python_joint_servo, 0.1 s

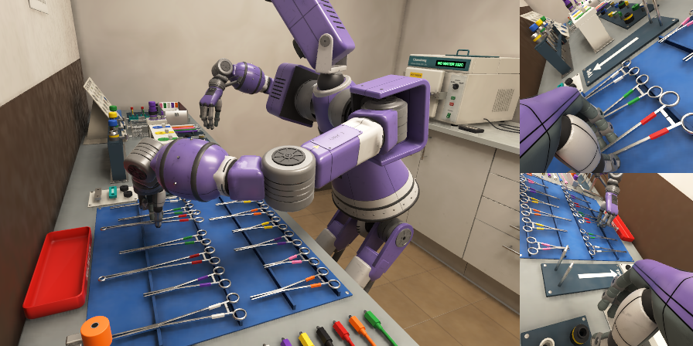R joints -46 64 91 115 116 -81 -43, 299 -436 167, 0 0 -100, 71 70 0, 28, tips 15 25 125, 24 68 125, 6 68 125, -10 40 66. L joints 103 23 -79 69 105 -65 -51, 566 1 42, 0 0 -100, 0 100 0, 12, tips 15 -31 124, 24 -59 126, 6 -58 125, -10 -40 61. Torso joints 424. Base. Camera 620 762 462, -37 -85 -37, -92 39 3
right.servo_j([-0.802, 1.121, 1.588, 2.001, 2.025, -1.422, -0.754])
right.gripper.move(0.028)
right.move_thumb(0.015, 0.025, 0.125)
right.move_index(0.024, 0.068, 0.125)
right.move_middle(0.006, 0.068, 0.125)
right.move_ring(-0.010, 0.040, 0.066)
left.servo_j([1.804, 0.404, -1.387, 1.213, 1.827, -1.142, -0.891])
left.gripper.move(0.012)
left.move_thumb(0.015, -0.031, 0.124)
left.move_index(0.024, -0.059, 0.126)
left.move_middle(0.006, -0.058, 0.125)
left.move_ring(-0.010, -0.040, 0.061)
torso.move(0.424)
base.move(0.000, 0.000, 0.000)

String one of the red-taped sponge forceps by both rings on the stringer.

right.servo_j([-0.802, 1.121, 1.587, 2.001, 2.025, -1.422, -0.755])
right.move_thumb(0.015, 0.025, 0.124)
left.servo_j([1.845, 0.377, -1.388, 1.303, 1.792, -1.132, -0.744])
left.gripper.move(0.000)
left.move_thumb(0.016, -0.041, 0.121)
left.move_index(0.023, -0.052, 0.124)
left.move_middle(0.005, -0.053, 0.123)
left.move_ring(-0.010, -0.040, 0.059)
